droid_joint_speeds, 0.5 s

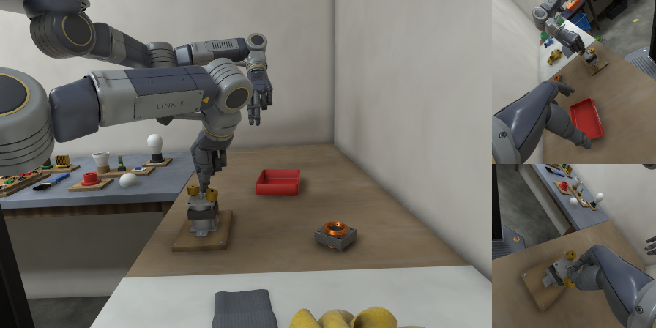R joints -19 62 -55 45 83 -85 -81, 409 181 109, 0 0 -100, -69 73 0, 0, tips 24 52 120, 16 60 125, 6 43 71, -10 40 63, -21 39 57. L joints 76 81 -77 48 110 -101 -100, 417 525 207, 0 0 -100, -28 96 0, 96, tips 15 12 123, 24 -105 124, 6 -106 125, -10 -40 66, -21 -39 60. Torso joints 627. Base. Camera 692 -389 326, -31 91 -26, 95 31 -6

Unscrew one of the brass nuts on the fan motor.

[0.00, -0.01, 0.00, 0.02, 0.00, 0.00, 0.01, 1.00, 0.006, 0.032, -0.015, 0.007, -0.037, -0.014, 0.000, 0.000, -0.006, 0.000, 0.001, -0.006, -0.001, 0.001, -0.006, 0.00, 0.00, 0.00, 0.00, 0.00, 0.00, 0.00, 0.00, 0.000, 0.000, 0.000, 0.000, 0.000, 0.000, 0.000, 0.000, 0.000, 0.000, 0.000, 0.000, 0.000, 0.000, 0.000, 0.000, 0.000, 0.000, 0.000]
